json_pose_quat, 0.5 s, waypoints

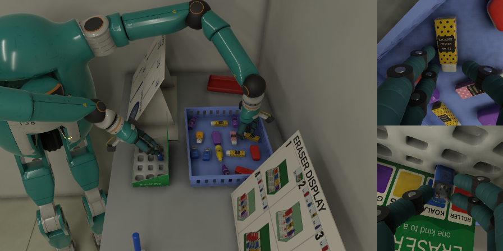R 321 295 60, 21 65 -73, -97 7 -22, 20, tips 0 -16 145, 12 23 147, -12 19 146. L 341 647 29, -18 16 -97, 43 -88 -22, 27, tips 0 33 144, 12 -14 156, -12 -8 156. Base. Camera 1104 35 862, -68 34 -65, 43 90 2
{"right": {"position": [0.321, 0.295, 0.060], "rotation": [0.328, -0.663, 0.653, 0.163], "gripper": 0.020, "thumb": [0.000, -0.016, 0.145], "index": [0.012, 0.023, 0.147], "middle": [-0.012, 0.019, 0.146]}, "left": {"position": [0.341, 0.647, 0.029], "rotation": [0.098, -0.966, -0.228, 0.069], "gripper": 0.027, "thumb": [0.000, 0.033, 0.144], "index": [0.012, -0.014, 0.156], "middle": [-0.012, -0.008, 0.156]}, "base": [0.000, 0.000, 0.000]}

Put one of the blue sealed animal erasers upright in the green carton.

{"right": {"position": [0.328, 0.307, 0.055], "rotation": [0.227, -0.685, 0.682, 0.122], "gripper": 0.005, "thumb": [0.000, -0.009, 0.143], "middle": [-0.012, 0.011, 0.144]}, "left": {"position": [0.341, 0.647, 0.026], "gripper": 0.026, "thumb": [0.000, 0.032, 0.143], "index": [0.012, -0.013, 0.156], "middle": [-0.012, -0.013, 0.156]}}
